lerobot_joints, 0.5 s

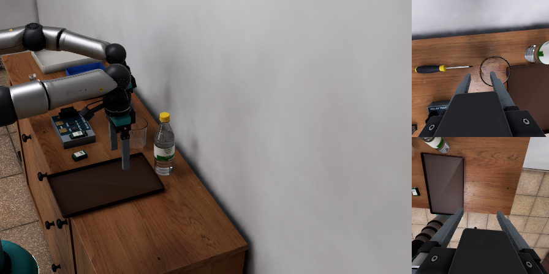R joints -27 123 26 85 119 -88 10, 389 -396 259, 0 0 -100, 0 -100 0, 80. L joints 92 6 -98 52 91 -77 46, 560 2 108, 17 -5 -98, 0 -100 5, 46. Torso joints 203. Camera 19 -1542 1160, 39 72 -57, 89 -45 5
{"right_j1.pos": -27.1, "right_j2.pos": 123.1, "right_j3.pos": 26.1, "right_j4.pos": 85.1, "right_j5.pos": 119.5, "right_j6.pos": -87.8, "right_j7.pos": 9.7, "right_grip.pos": 100, "left_j1.pos": 92.1, "left_j2.pos": 6.3, "left_j3.pos": -97.8, "left_j4.pos": 51.7, "left_j5.pos": 91.4, "left_j6.pos": -76.6, "left_j7.pos": 46.0, "left_grip.pos": 58, "t1.pos": 202.6}

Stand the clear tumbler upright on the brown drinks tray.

{"right_j1.pos": -27.1, "right_j2.pos": 123.1, "right_j3.pos": 26.1, "right_j4.pos": 85.0, "right_j5.pos": 119.5, "right_j6.pos": -87.8, "right_j7.pos": 9.6, "right_grip.pos": 100, "left_j1.pos": 89.5, "left_j2.pos": 4.8, "left_j3.pos": -98.1, "left_j4.pos": 48.6, "left_j5.pos": 90.1, "left_j6.pos": -74.7, "left_j7.pos": 44.7, "left_grip.pos": 58, "t1.pos": 202.6}
